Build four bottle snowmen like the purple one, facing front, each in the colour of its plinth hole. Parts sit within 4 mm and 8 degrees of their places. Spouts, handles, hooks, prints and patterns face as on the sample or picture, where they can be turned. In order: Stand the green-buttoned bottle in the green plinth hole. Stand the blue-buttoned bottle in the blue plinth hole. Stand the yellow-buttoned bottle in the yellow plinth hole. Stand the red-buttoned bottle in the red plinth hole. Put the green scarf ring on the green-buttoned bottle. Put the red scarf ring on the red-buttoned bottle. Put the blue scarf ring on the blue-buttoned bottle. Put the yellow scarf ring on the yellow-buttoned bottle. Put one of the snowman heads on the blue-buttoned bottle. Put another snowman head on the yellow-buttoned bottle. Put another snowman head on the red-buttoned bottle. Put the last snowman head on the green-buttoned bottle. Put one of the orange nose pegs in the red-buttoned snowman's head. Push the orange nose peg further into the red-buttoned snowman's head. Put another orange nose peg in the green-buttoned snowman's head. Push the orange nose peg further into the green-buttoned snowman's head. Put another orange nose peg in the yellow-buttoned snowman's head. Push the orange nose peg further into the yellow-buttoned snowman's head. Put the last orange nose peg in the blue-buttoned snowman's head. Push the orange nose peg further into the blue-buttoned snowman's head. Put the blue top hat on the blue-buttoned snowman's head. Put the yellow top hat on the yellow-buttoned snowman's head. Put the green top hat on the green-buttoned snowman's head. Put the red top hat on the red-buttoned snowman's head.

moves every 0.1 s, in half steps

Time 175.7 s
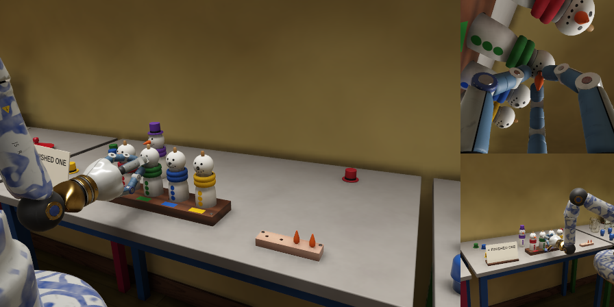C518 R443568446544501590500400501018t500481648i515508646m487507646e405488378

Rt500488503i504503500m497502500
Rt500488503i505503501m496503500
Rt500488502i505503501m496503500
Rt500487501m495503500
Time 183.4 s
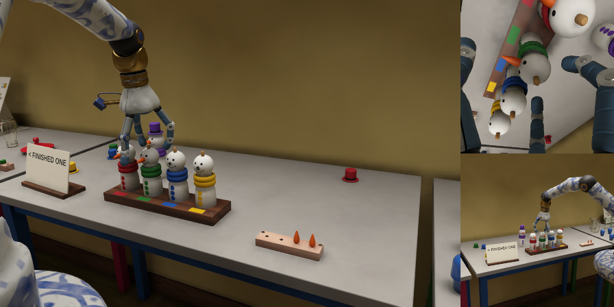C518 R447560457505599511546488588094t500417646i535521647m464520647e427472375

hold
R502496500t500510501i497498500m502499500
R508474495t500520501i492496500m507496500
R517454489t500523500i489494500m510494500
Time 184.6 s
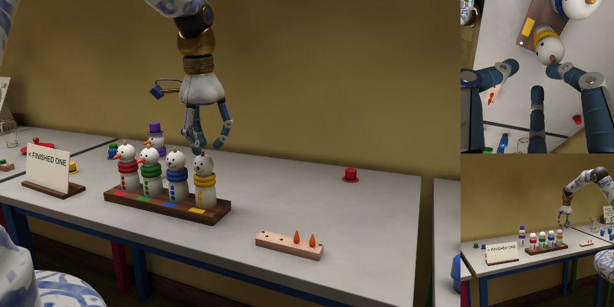C518 R487553432502600506551494585032t500469647i518510647m483510647e444460365

R598522439494506502500t500513500
R596528439494506500500t500503498i496498498m503498498
R594538442494506500500t500505497i491495496m509495496e541518511
R589548446494506500500t500502499i499499499m501499499
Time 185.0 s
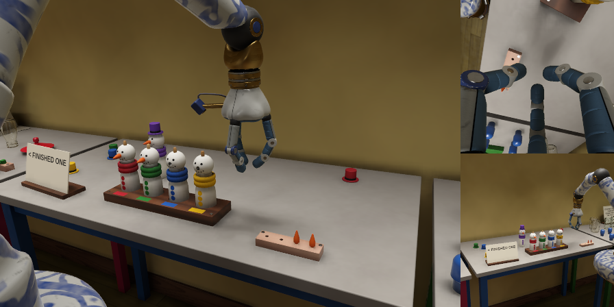C518 R508560418501600502555498583019t500478645i513508645m487507644e454462365

R571558455496504500500t500507499i497498498m503498498
R554564464498502500500t500509497i493496496m507496496
R533558480t500510496i489494494m510494494
R516544493t500505498i494496497m506496497
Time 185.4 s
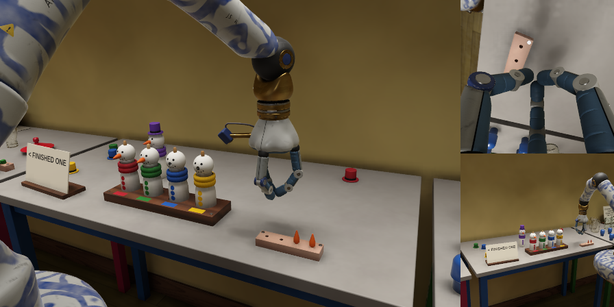C518 R519573412500600500557500582002t500488642i506503641m493503641e463468369

R504522498t500493504i510506505m490506505
R500506500500502500500m489507506
R498500500
R498500500500500500500t500498501
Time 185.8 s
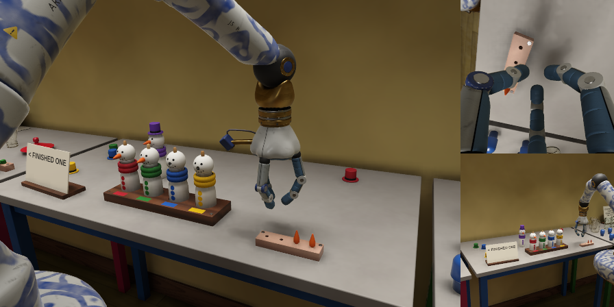C518 R519575412500600500557500582023t500480646i516510646m483509646e464470370

hold
B495495500
B488487500
B480479500
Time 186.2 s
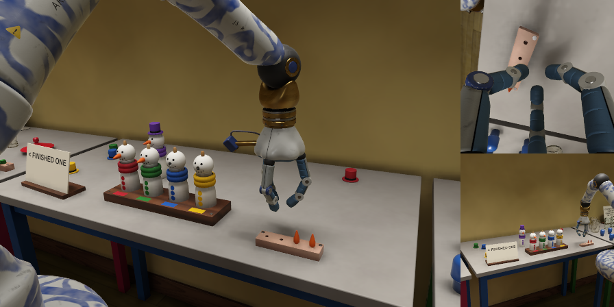C518 R522575408500600500557500582024t500480647i517510646m483510646e466470367

B475475500
B474474500
B477476500
B483482501
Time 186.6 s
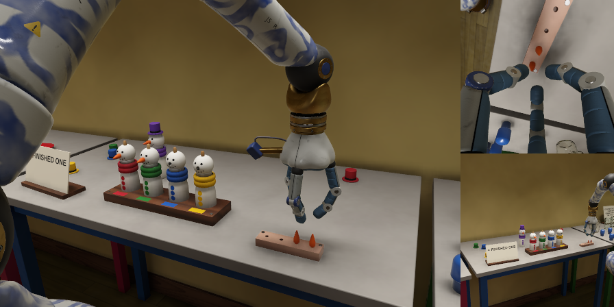C518 R532575396500600500557500582024t500480647i517510646m483510646e476469355

B491490501
hold
hold
hold
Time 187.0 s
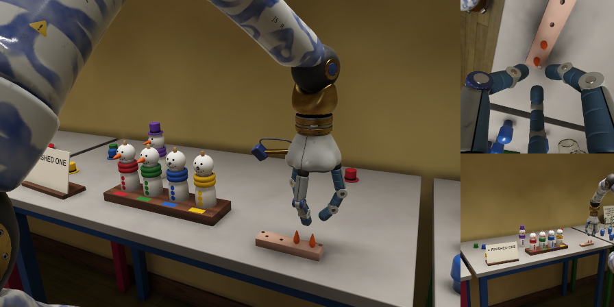C518 R533575395500600500557500582024t500480647i517510646m483510646e478469353

hold
R500502500
R500520498
R500538496
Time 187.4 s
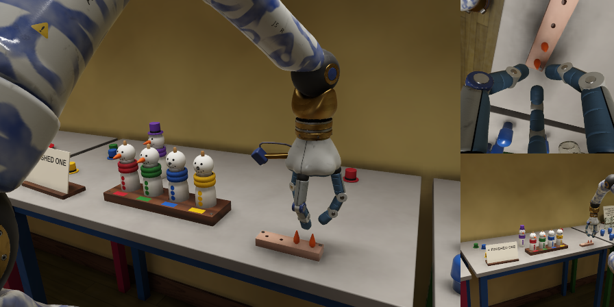C518 R533578395500600500557500582024t500480647i517510646m483510646e478470354

R502548498
R500548498
R500538498
R500528500500500500500
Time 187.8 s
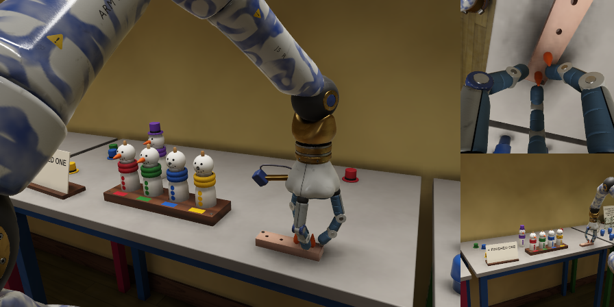C518 R533588395500600500557500582024t500480647i517510646m483510646e481475356

R500514500
R500504500
hold
hold
Rt500505500i496498500m504498500
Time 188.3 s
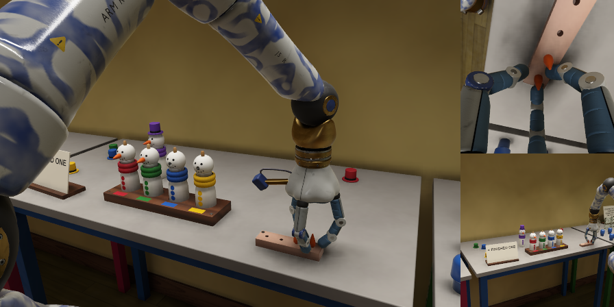C518 R533589395500600500557500582024t500480647i517510646m483510646e481476357

hold
Rt500505500i496498500m504498500
Rt500505500i496497500m504498500
Rt500505500i496498500m504498500
